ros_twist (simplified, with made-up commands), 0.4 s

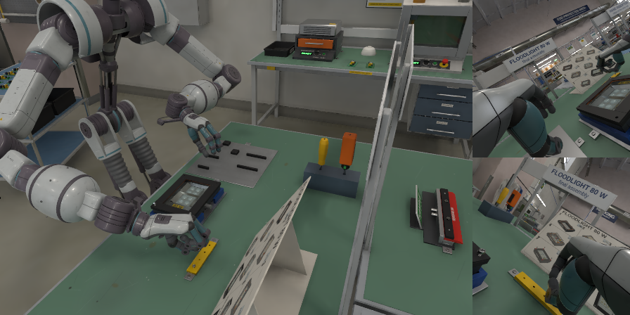R 763 -472 846, 48 20 -86, 79 33 51, 0, tips 24 48 133, 28 66 135, 9 56 81. L 542 -83 911, 55 -15 -82, -80 21 -57, 52, tips 21 -22 153, 33 -94 155, 9 -94 154. Base. Camera 1209 -996 1550, -44 73 -51, 87 50 -3

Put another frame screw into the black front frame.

right_twist: {linear: {x: -0.106, y: 0.116, z: 0.091}, angular: {x: -0.02, y: 0.03, z: 0.26}}
right_gripper: {position: 0.000}
right_thumb: {thumb_x: -0.002, thumb_y: 0.003, thumb_z: -0.002}
right_index: {index_x: 0.001, index_y: -0.005, index_z: -0.001}
right_middle: {middle_x: 0.000, middle_y: 0.000, middle_z: -0.005}
left_twist: {linear: {x: 0.000, y: 0.000, z: 0.000}, angular: {x: 0.00, y: 0.00, z: 0.00}}
left_gripper: {position: 0.052}
left_thumb: {thumb_x: 0.000, thumb_y: 0.000, thumb_z: 0.000}
left_index: {index_x: 0.000, index_y: 0.000, index_z: 0.000}
left_middle: {middle_x: 0.000, middle_y: 0.000, middle_z: 0.000}
cmd_vel: {linear: {x: 0.000, y: 0.000}, angular: {z: 0.000}}
